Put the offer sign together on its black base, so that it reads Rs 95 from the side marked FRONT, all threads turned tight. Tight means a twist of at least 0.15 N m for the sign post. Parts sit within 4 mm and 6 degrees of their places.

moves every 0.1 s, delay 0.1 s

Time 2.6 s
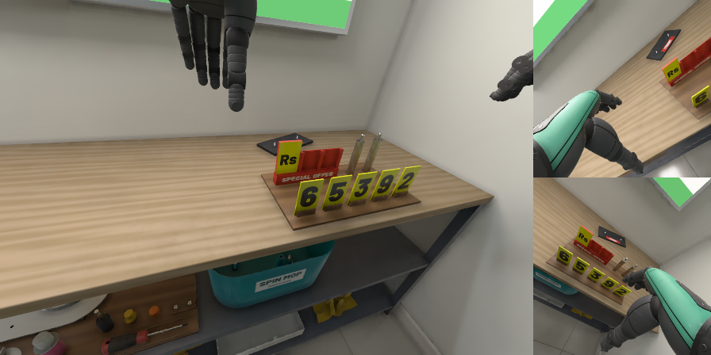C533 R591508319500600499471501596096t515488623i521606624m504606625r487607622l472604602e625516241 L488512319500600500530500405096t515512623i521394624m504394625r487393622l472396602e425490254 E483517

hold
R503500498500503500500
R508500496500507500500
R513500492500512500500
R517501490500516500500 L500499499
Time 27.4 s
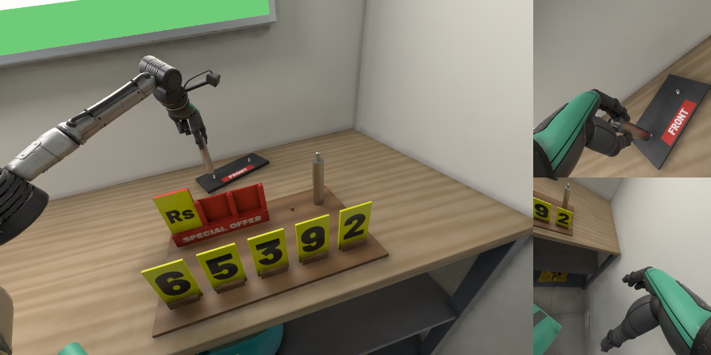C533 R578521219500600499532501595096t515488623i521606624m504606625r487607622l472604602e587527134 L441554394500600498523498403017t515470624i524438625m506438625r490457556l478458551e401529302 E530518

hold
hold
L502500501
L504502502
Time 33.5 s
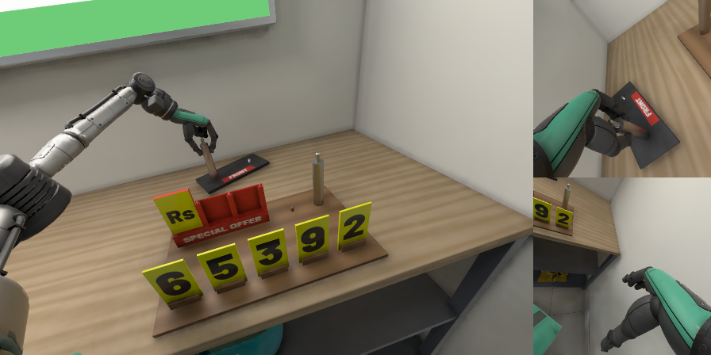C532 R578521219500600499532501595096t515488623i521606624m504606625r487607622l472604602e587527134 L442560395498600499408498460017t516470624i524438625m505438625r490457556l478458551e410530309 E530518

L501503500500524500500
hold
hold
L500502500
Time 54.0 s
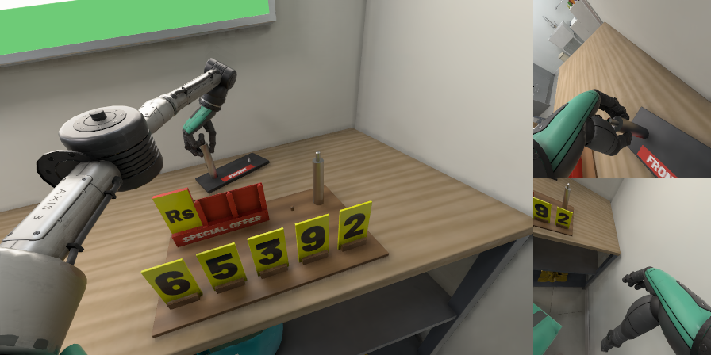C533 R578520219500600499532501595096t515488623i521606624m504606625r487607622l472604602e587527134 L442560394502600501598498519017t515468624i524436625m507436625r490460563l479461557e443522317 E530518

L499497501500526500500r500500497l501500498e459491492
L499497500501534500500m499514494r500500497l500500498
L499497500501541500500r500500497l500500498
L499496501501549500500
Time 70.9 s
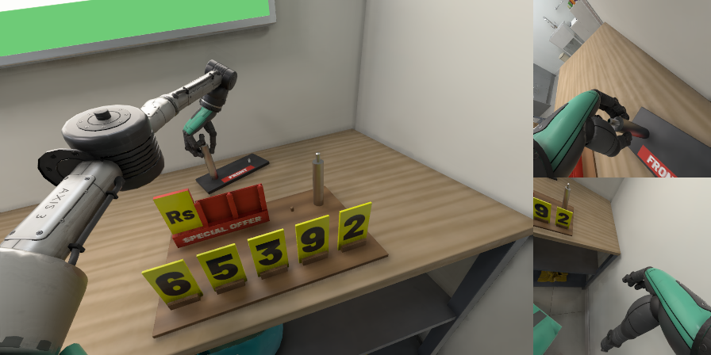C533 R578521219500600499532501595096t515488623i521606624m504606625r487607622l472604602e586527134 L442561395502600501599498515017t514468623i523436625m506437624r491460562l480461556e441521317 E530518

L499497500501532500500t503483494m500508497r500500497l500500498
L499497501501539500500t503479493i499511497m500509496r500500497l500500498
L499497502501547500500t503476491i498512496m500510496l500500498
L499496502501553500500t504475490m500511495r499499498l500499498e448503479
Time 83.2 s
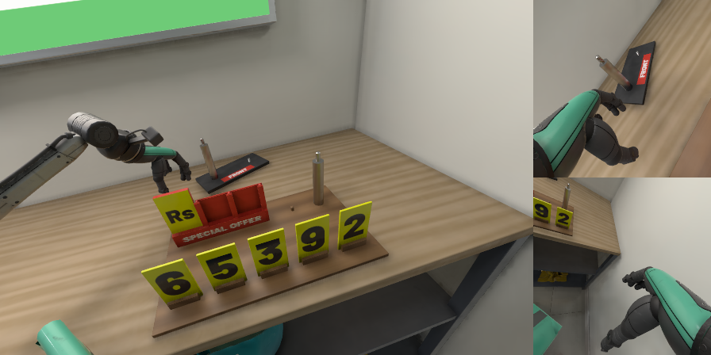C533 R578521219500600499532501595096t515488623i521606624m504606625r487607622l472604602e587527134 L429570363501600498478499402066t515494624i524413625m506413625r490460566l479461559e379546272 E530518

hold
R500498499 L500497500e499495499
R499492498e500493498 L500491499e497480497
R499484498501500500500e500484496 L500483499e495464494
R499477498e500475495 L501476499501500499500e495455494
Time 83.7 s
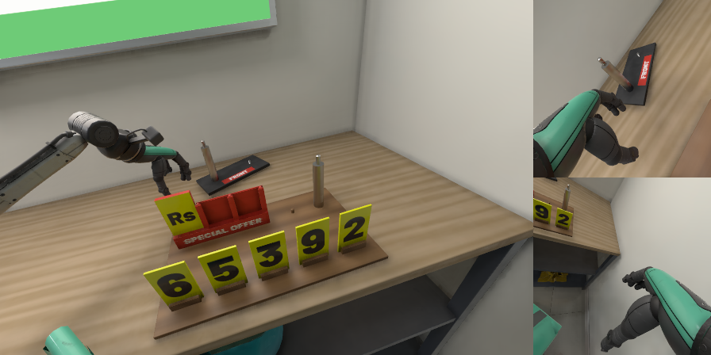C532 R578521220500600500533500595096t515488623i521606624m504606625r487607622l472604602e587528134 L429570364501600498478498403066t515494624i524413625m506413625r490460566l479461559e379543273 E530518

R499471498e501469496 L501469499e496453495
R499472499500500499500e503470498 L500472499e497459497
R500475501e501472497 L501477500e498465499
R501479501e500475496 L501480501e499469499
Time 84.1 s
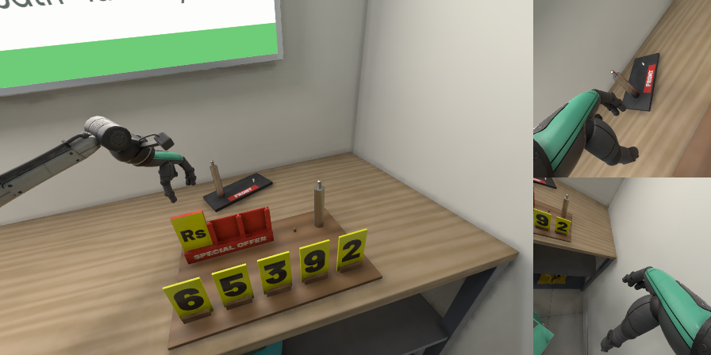C529 R581522225501600500533500594096t515488623i521606624m504606625r487607622l472604602e590528139 L433570370502600499477500403066t515494624i524413625m506413625r490460566l479461559e381538278 E530518

R501480501e500475496 L500481500e499471499
R500479500e500474496 L500479500e499470499
R500478501e500472496 L500479500e499469500
R500479501e499472496 L500481500499500500500e500469500
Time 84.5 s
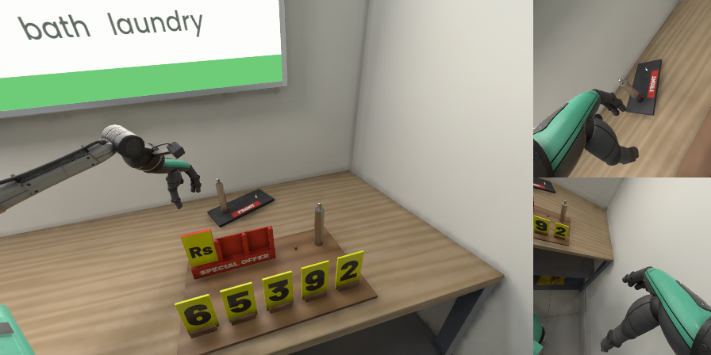C526 R584525229501600500534500594096t515488623i521606624m504606625r487607622l472604602e593529142 L437574376502600499477500403066t515494624i524413625m506413625r490460566l479461559e383538283 E530518

R501483502499500501500e496473493 L501485501e500470500
R501490502e495480494 L501492501e500477500
R501497502 L501499500e500489500
R501500501 L500501500e500498500
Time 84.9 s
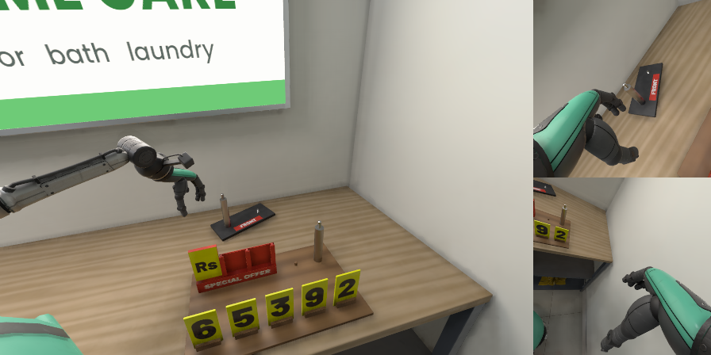C525 R586529233500600499534501594096t515488623i521606624m504606625r487607622l472604602e593529143 L439578379501600498477499403066t515494624i524413625m506413625r490460566l479461559e385537287 E530518

L500499501500500500500
hold
hold
B498501496
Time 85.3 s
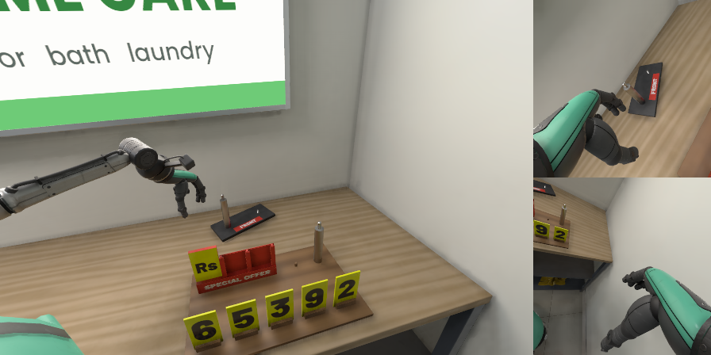C525 R586529233500600499534501594096t515488623i521606624m504606625r487607622l472604602e593529142 L439578379501600498477498403066t515494624i524413625m506413625r490460566l479461559e385537286 E530518

B492504484
B483508466
B475512450
B471515439
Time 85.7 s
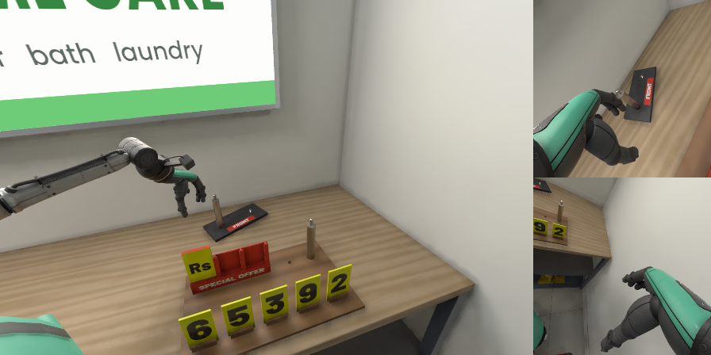C525 R586529233500600499534501594096t515488623i521606624m504606625r487607622l472604602e592529142 L439578379501600498477498403066t515494624i524413625m506413625r490460566l479461559e385537286 E530518

B469517435
B471516439
B476512450
B484508466
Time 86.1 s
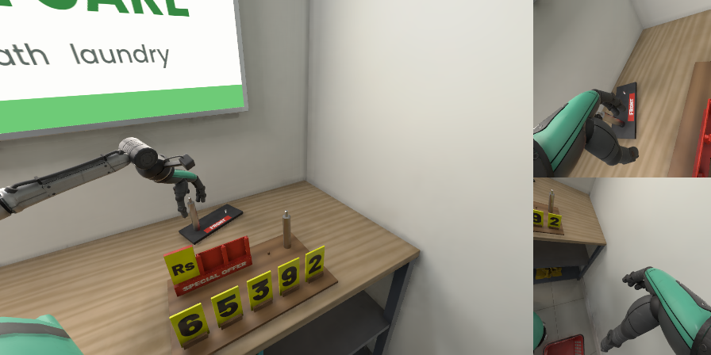C525 R586529233500600499534500594096t515488623i521606624m504606625r487607622l472604602e594529143 L439578379502600498477499403066t515494624i524413625m506413625r490460566l479461559e386537287 E530518

B493504483
B499502487
B503502476
B505505460
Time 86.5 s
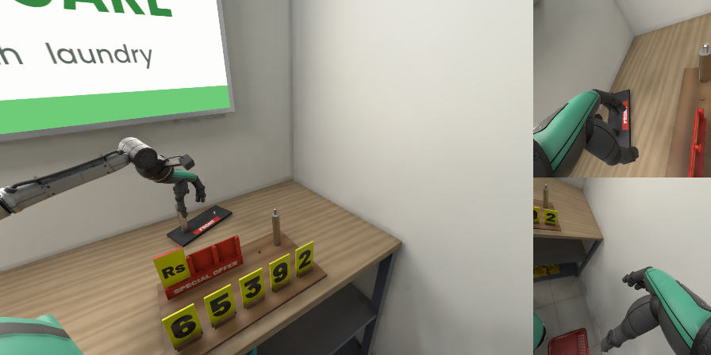C525 R586529233500600499534501594096t515488623i521606624m504606625r487607622l472604602e593529142 L439578379501600498477499403066t515494624i524413625m506413625r490460566l479461559e385537286 E530518

B508507447
B509508436
B510508429
B510508427
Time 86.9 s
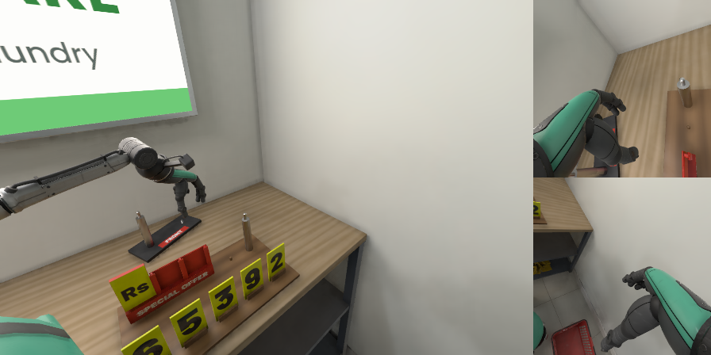C525 R586529233500600499534501594096t515488623i521606624m504606625r487607622l472604602e593529142 L439578379502600498477499403066t515494624i524413625m506413625r490460566l479461559e386537286 E530518

B510508429
B509507435
B507506445
B505505459
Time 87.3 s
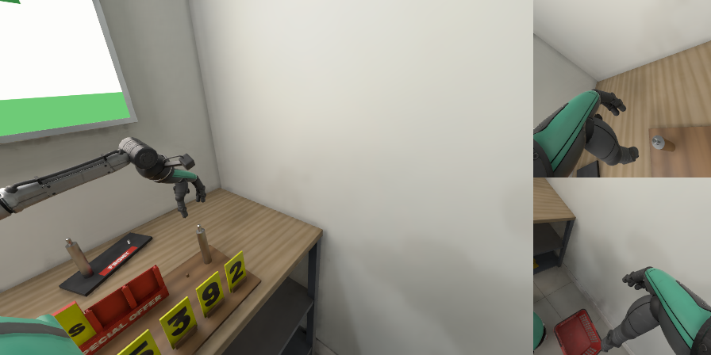C525 R586529233500600499534501594096t515488623i521606624m504606625r487607622l472604602e593529142 L439578379501600498477498403066t515494624i524413625m506413625r490460566l479461559e385537286 E530518

B503504475
hold
hold
hold
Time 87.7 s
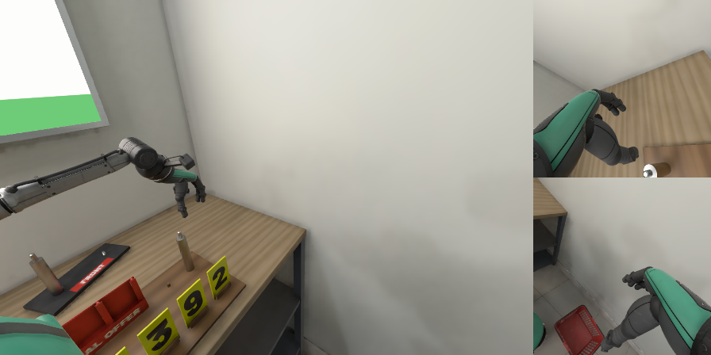C525 R586529233500600499534501594096t515488623i521606624m504606625r487607622l472604602e593529142 L439578379501600498477498403066t515494624i524413625m506413625r490460566l479461559e386537286 E530518

hold
hold
hold
E505505
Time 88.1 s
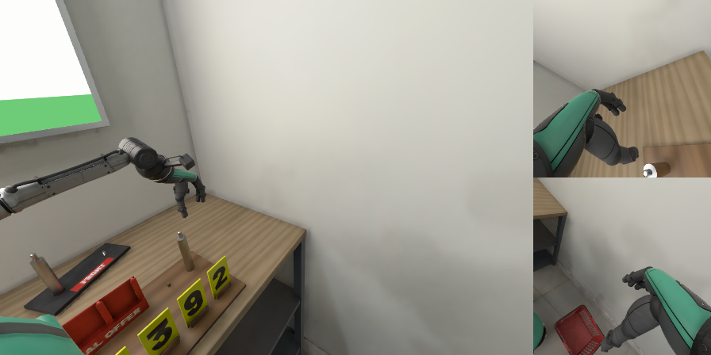C525 R586529233500600499534501594096t515488623i521606624m504606625r487607622l472604602e593529142 L439578379501600498477498403066t515494624i524413625m506413625r490460566l479461559e385537286 E530518

E525525
E551551
E570570
E567567
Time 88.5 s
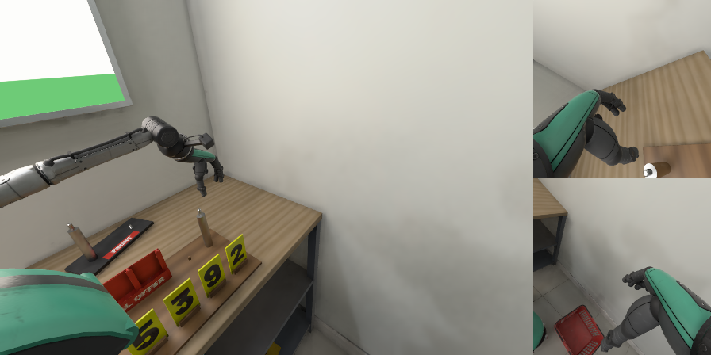C533 R586526221500600499548501588096t515488623i521606624m504606625r487607622l472604602e579526130 L463575388501600498462499408066t515494624i524413625m506413625r490460566l479461559e396534304 E539527

E545545
hold
hold
hold
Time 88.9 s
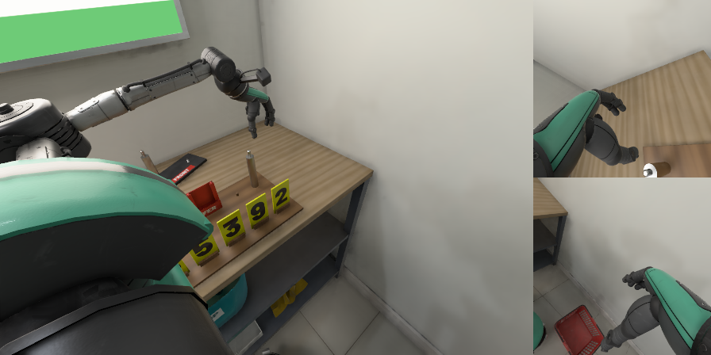C541 R584523209500600499561501579096t515488623i521606624m504606625r487607622l472604602e563523120 L489572393501600498448499415066t515494624i524413625m506413625r490460566l479461559e409531321 E548536

hold
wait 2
L496500496500496500500
L492501491500492500500
L487504485501487500500
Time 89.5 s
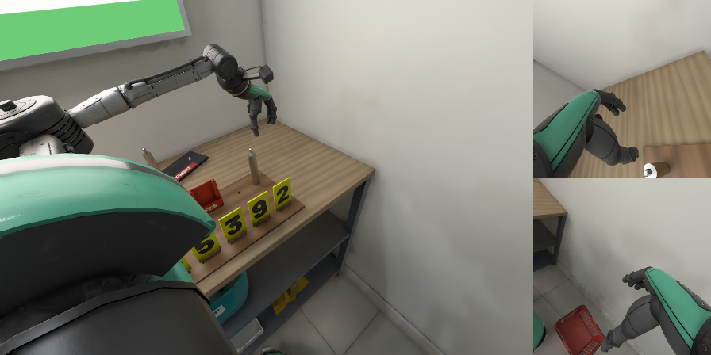C541 R584523209500600499561501579096t515488623i521606624m504606625r487607622l472604602e563523120 L488572392501600498451499413066t515494624i524413625m506413625r490460566l479461559e408530319 E548536

L484507482501484501500
L482508481501483501500
L483507482500483501500
L486505485500486500500
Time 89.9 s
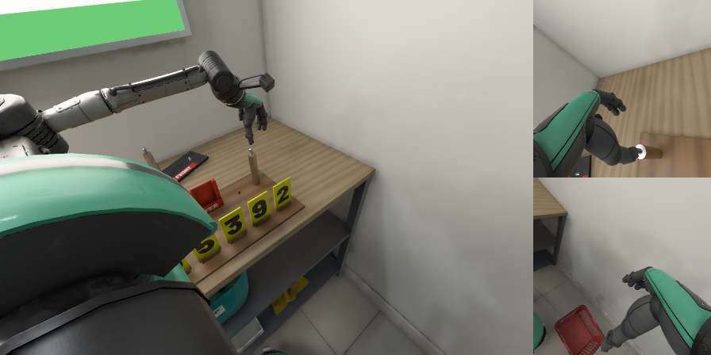C541 R584523209500600499561501579096t515488623i521606624m504606625r487607622l472604602e563523120 L482575385500600500472500404066t515494624i524413625m506413625r490460566l479461559e403526313 E548536

L490503488500489500500
L494501493
L498500497500498501500
hold
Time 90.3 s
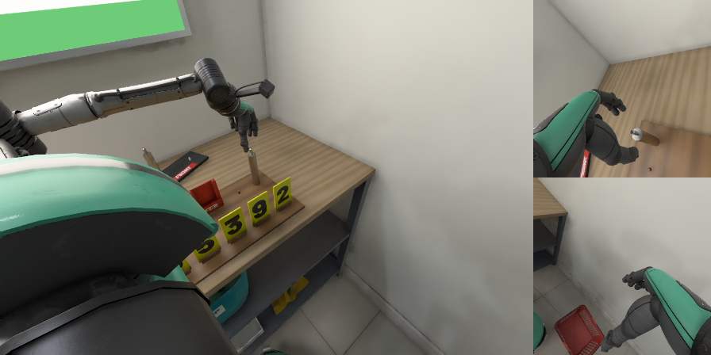C541 R584523209500600499561501579096t515488623i521606624m504606625r487607622l472604602e563523120 L478576380501600500484500401066t515494624i524413625m506413625r490460566l479461559e401525311 E548536

hold
hold
hold
Le500505501
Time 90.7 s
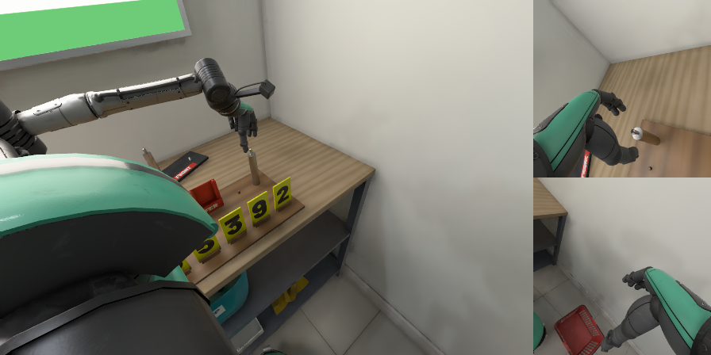C541 R584523209500600499561501579096t515488623i521606624m504606625r487607622l472604602e563523120 L478576380500600500485500401066t515494624i524413625m506413625r490460566l479461559e402525311 E548536

Le499511501
Le500514502
Le500516502
L500500500e499516501
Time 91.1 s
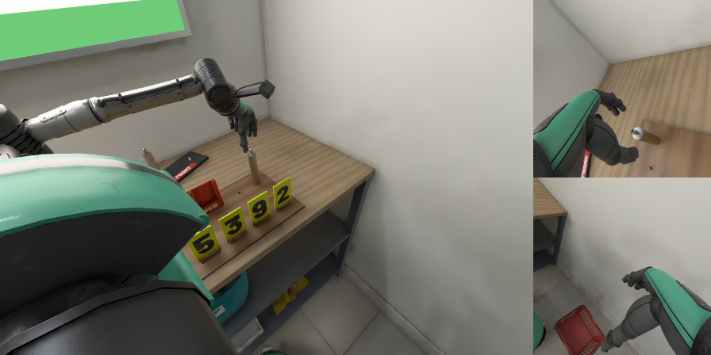C541 R584523209500600499561501579096t515488623i521606624m504606625r487607622l472604602e563523120 L478576380500600500485500401066t515494624i524413625m506413625r490460566l479461559e401530311 E548536

Le501515502
L499500500e500514501
Le500513501
L499499501e501514502
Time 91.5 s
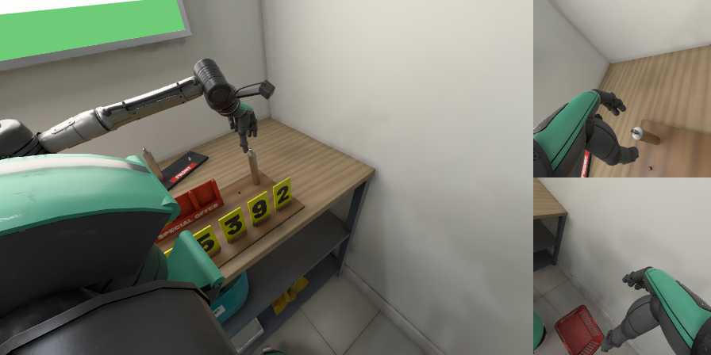C541 R584523209500600499561501579096t515488623i521606624m504606625r487607622l472604602e563523120 L478576380500600500484500401066t515494624i524413625m506413625r490460566l479461559e401537312 E548536

Le501513502
Re503502501 Le502514502
L499499500e503513501
Le503512501
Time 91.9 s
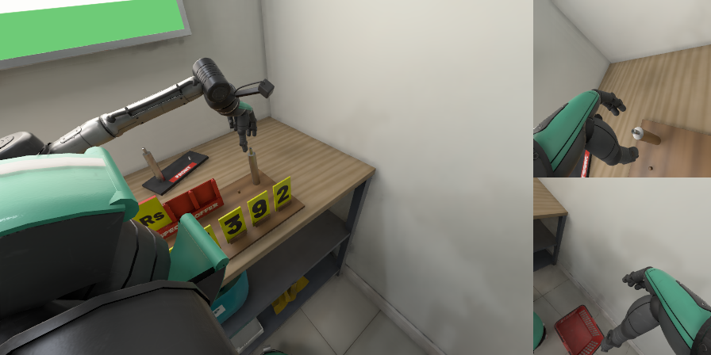C541 R584523209500600499561501579096t515488623i521606624m504606625r487607622l472604602e563524120 L478576381500600500484500401066t515494624i524413625m506413625r490460566l479461559e402542312 E548536

Re497499499
hold
hold
hold
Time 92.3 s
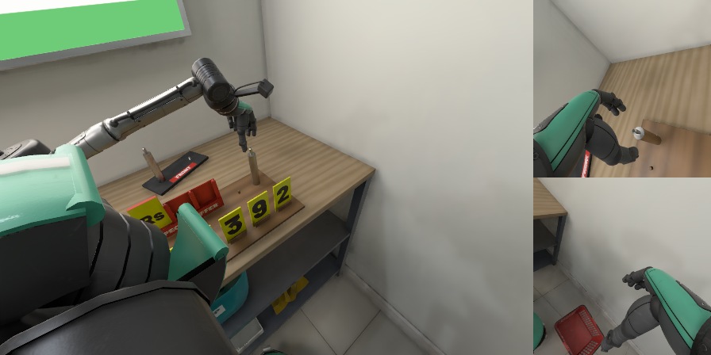C541 R584523209500600499561501579096t515488623i521606624m504606625r487607622l472604602e563523120 L478576380500600500484500401066t515494624i524413625m506413625r490460566l479461559e402544312 E548536

L501505499t500493500i500506500m500506500
L502512498499499500500t500487500i500511500m500511500
L502521496t500487500i500512500m500512500e499503498
L503526496498500500500t500489500i500512500m500512500e499504498
L502528497t500491500i500512500m500511500
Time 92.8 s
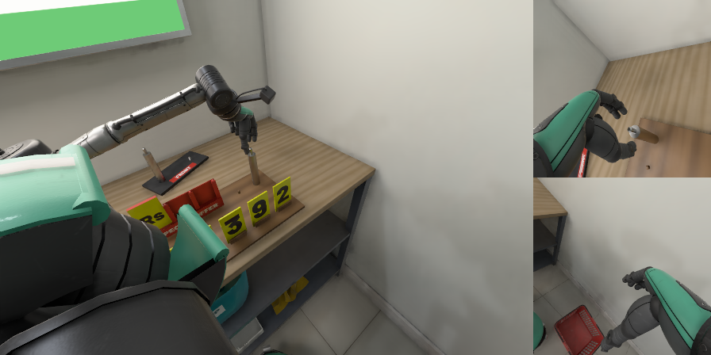C541 R584523209500600499561501579096t515488623i521606624m504606625r487607622l472604602e563523120 L478581380500600499485499401045t515483624i524423625m506423625r490460566l479461559e402544312 E548536

L501526499t500491500i500512500m500511500
L500521500t500491500i499506500m500504500
L500513500t500497500i499505500m500504500
L500507500i500501500m500501500
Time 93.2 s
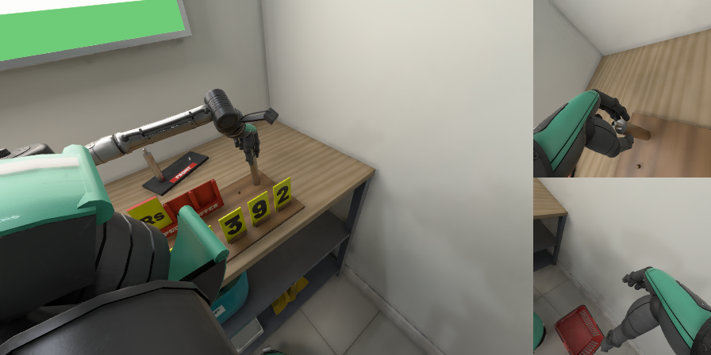C541 R584523209500600499561501579096t515488623i521606624m504606625r487607622l472604602e563523120 L479592379500600498485498401021t515471625i524436626m506435625r490460566l479461559e402544311 E548536

Lt501488496i499508497m500507497r500500499l500500499
Lt503472490i498514495m499513495r500500497l500500498
Lt504466485i497516494m499516493l501500497
Lt503469486r500500497
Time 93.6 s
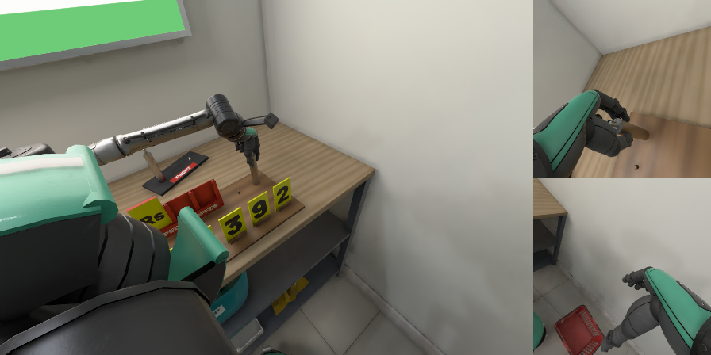C541 R584523209500600499561501579096t515488623i521606624m504606625r487607622l472604602e563523120 L479593379500600498485498401017t516469624i524439625m506437625r490460564l479461558e402544311 E548536

Lt503470487r500500497l501499497
Lt502473489m500515494r500500497
Lt502475490i498515495m500514494r500500497l500500498
Lt501478492i499513496m500512496r500500497l500500498
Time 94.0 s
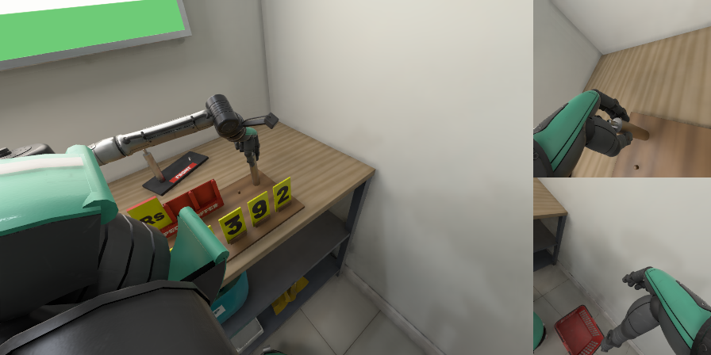C541 R584523209500600499561501579096t515488623i521606624m504606625r487607622l472604602e563523120 L479593379500600498485498401016t516469624i523439625m506437625r490460561l479460555e402544311 E548536

Lt501480493i499512496m499511496l500500498
Lt501482494i498510496m499510496r500499498l500499498
Lt500484495i498509497m499509496
Lt500486496i498507498m500508497l500499499
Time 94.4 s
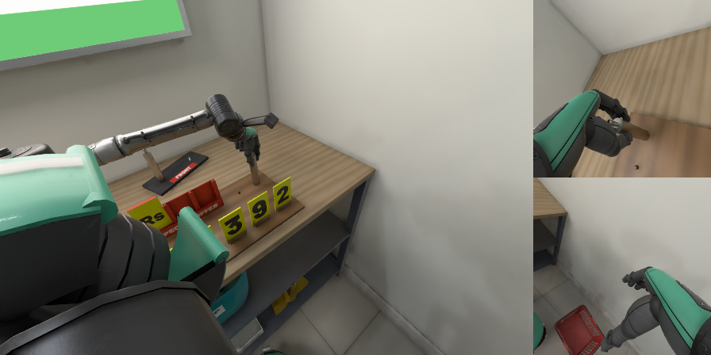C541 R584523209500600499561501579096t515488623i521606624m504606625r487607622l472604602e563523120 L479593379500600498485498401017t515470624i524439625m506437625r491460558l479460552e402544311 E548536

Lr499499499l500499499
Lt501484495i499508498
Lm499509496r499499499l500499499
Lt501483494r500498499
Lt501483495i498508497
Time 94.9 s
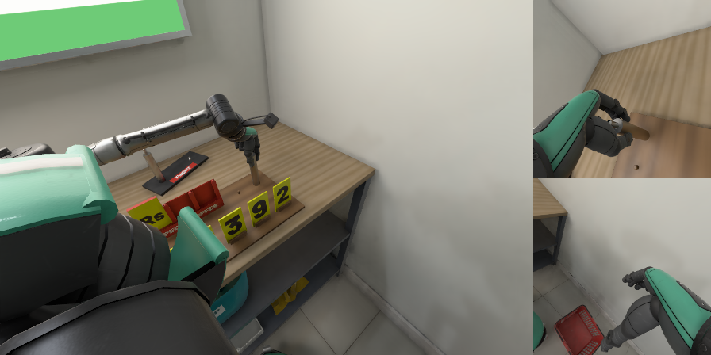C541 R584523209500600499561501579096t515488623i521606624m504606625r487607622l472604602e563523120 L479593379500600498485498401017t515470624i524439626m506437625r490458556l478458551e402544311 E548536

L500495500
L500489500
L500482500500499500500t501482494i498509497
L497478501500498500500t501481494
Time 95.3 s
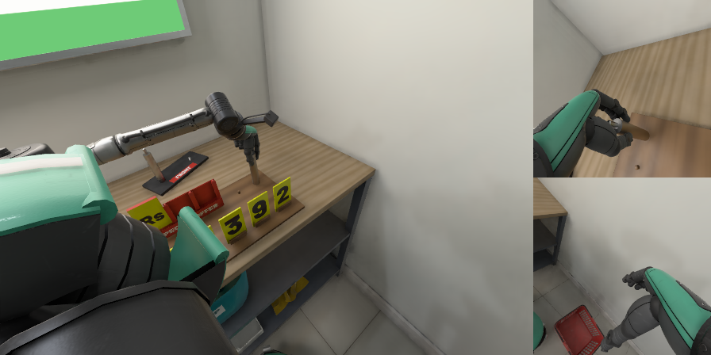C541 R584523209500600499561501579096t515488623i521606624m504606625r487607622l472604602e563523120 L479591379500600498485498401017t515470624i524439625m505437625r490457556l478458551e402544311 E548536

L490478505500495500500m500509496
L479481512500489500500e499504498
L469486518500485501500
L464490521500482501500
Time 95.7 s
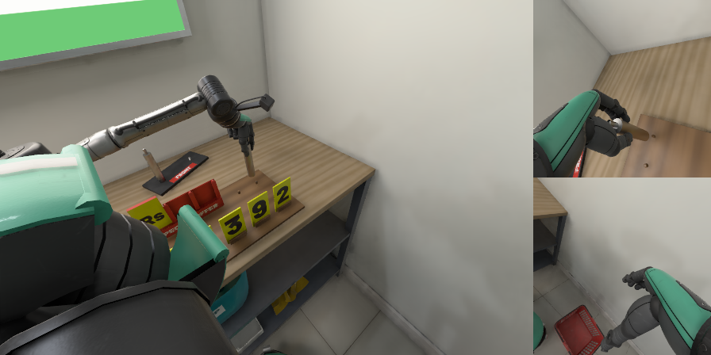C541 R584523209500600499561501579096t515488623i521606624m504606625r487607622l472604602e563523120 L473582382501600498496498400017t515470624i524439625m505437625r490457556l478458551e402545311 E548536

L463494521500482500500
L464495521500481500500
L464496520500481501500e501502501
L464497521501481501500
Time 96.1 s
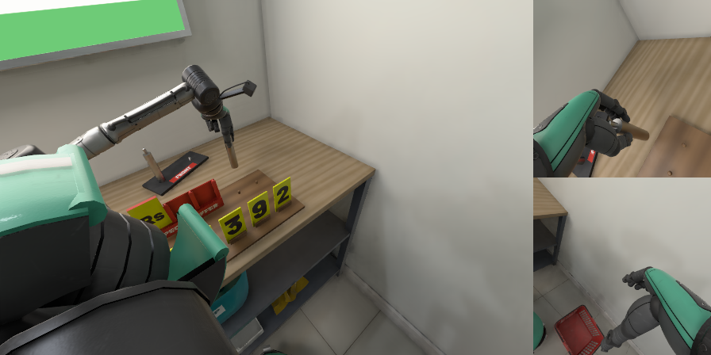C541 R584523209500600499561501579096t515488623i521606624m504606625r487607622l472604602e563523120 L458580391501600498522498402017t515470624i524439625m505437625r490457556l478458551e401545311 E548536

L463498521501482501500
L463499521500482501500
L464499521500481500500
L464500521500481500500
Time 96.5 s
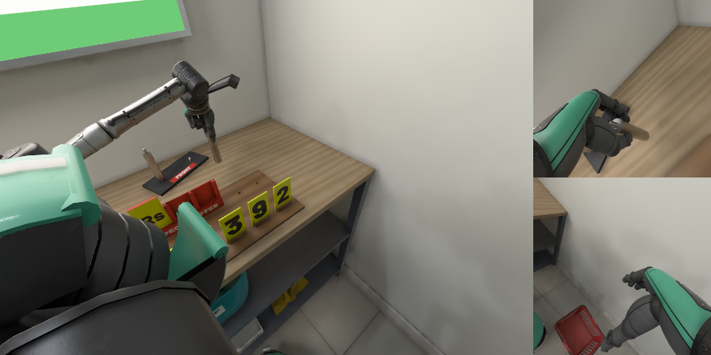C541 R584523209500600499561501579096t515488623i521606624m504606625r487607622l472604602e563523120 L443580400500600498547498412017t515470624i524439625m505437625r490457556l478458551e403544312 E548536

L464500521500481501500
L464501521500481501500
L464502521501482501500
L464503521501482501500
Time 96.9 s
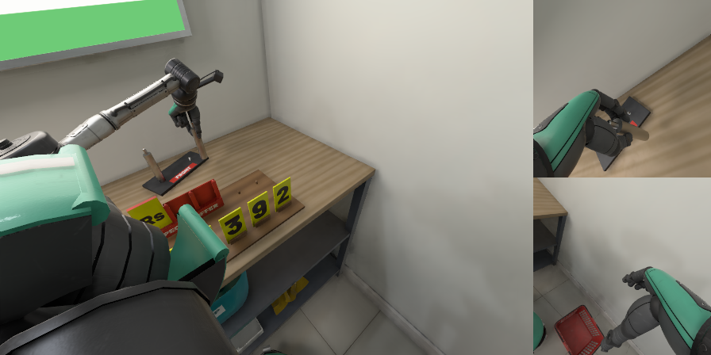C541 R584523209500600499561501579096t515488623i521606624m504606625r487607622l472604602e563523120 L428581409500600498569498428017t515470624i524439625m505437625r490457556l478458551e406541317 E548536

L464504520500482500500
L465506520500482500500
L471507517500485501500
L481508512501489501500
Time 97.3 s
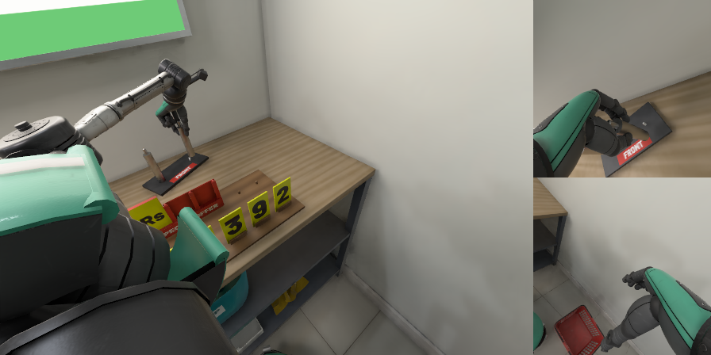C541 R584523209500600499561501579096t515488623i521606624m504606625r487607622l472604602e563523120 L414582416501600498583498445017t515470624i524439625m505437625r490457556l478458551e410538321 E548536

L490506506501494501500
L496502502
hold
L500499500
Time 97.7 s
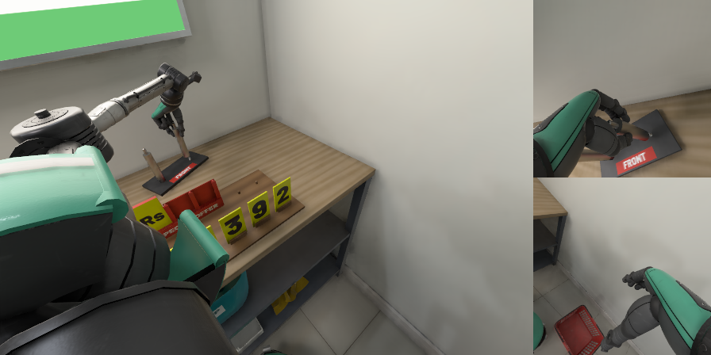C541 R584523209500600499561501579096t515488623i521606624m504606625r487607622l472604602e563523120 L409585419500600498589499454017t515470624i524439625m505437625r490457556l478458551e414536324 E548536

hold
L500500501
L501502502
L502503503501500500500
L502503503
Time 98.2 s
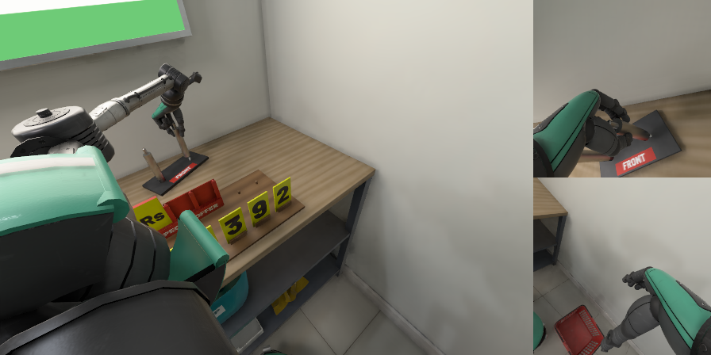C541 R584523209500600499561501579096t515488623i521606624m504606625r487607622l472604602e563523120 L409586420500600499589500454017t515470624i524439625m505437625r490457556l478458551e414536325 E548536

L501502502501500499500
hold
hold
Lt500481494
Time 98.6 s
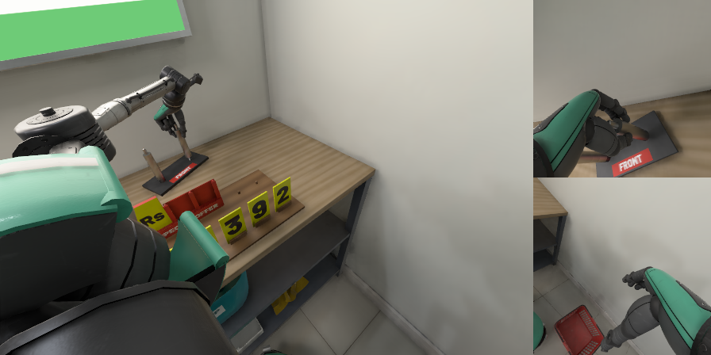C541 R584523209500600499561501579096t515488623i521606624m504606625r487607622l472604602e563523120 L409587421501600500589499454017t515470624i524439625m505437625r490457556l478458551e414536325 E548536

hold
hold
L500500500
L500502500
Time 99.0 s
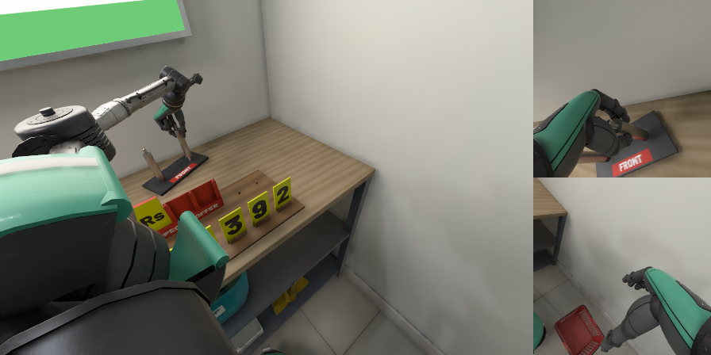C541 R584523209500600499561501579096t515488623i521606624m504606625r487607622l472604602e563523120 L409587421501600500589499454017t514470624i524439625m505437625r490457556l478458551e414536325 E548536

L500504500
L501505499
L501505499
L500505500
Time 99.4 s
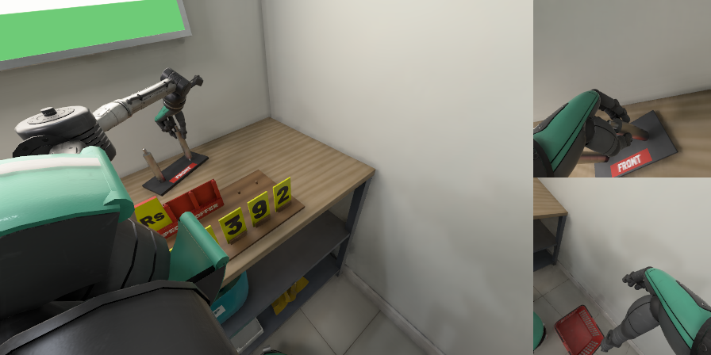C541 R584523209500600499561501579096t515488623i521606624m504606625r487607622l472604602e563523120 L409589421501600500589499454017t514470624i524439625m505437625r490457556l478458551e414536325 E548536

L499505500
L500504500
L500502500
hold
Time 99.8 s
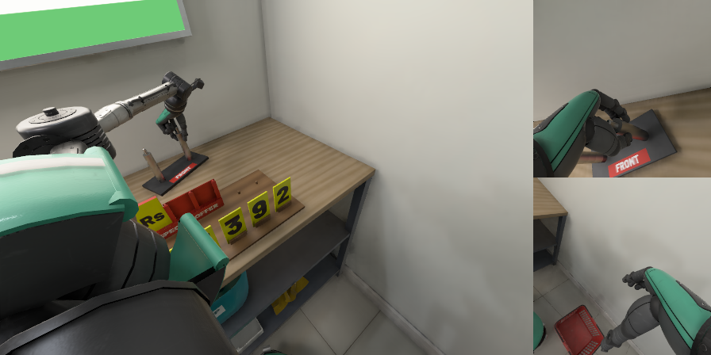C541 R584523209500600499561501579096t515488623i521606624m504606625r487607622l472604602e563523120 L409591421501600500589499454017t514469624i524439625m505437625r490457556l478458551e415536326 E548536

hold
hold
L499501499500520501500e486510486
L499501500500539501500
